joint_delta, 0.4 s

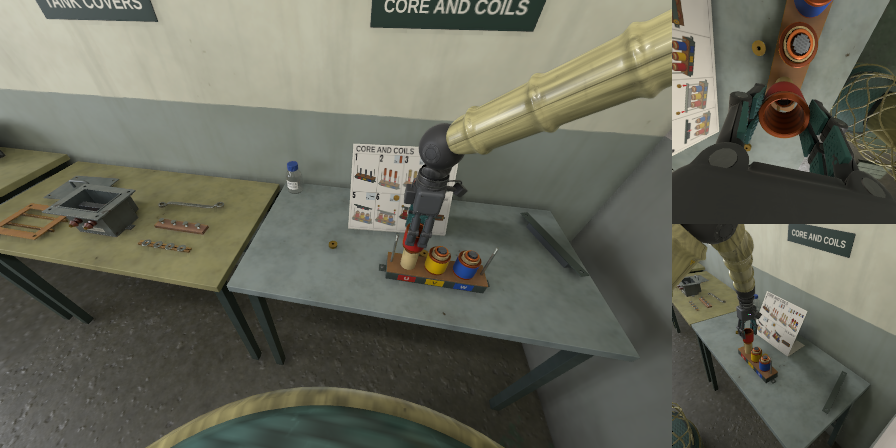R joints 142 21 32 117 -49 -48 -35, 637 -102 168, 0 1 -100, -100 1 0, 55. Torso joints 476. Base. Camera 132 14 641, 72 13 -68, 18 -98 0

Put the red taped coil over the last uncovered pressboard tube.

R485496496503483515512495 B500500500
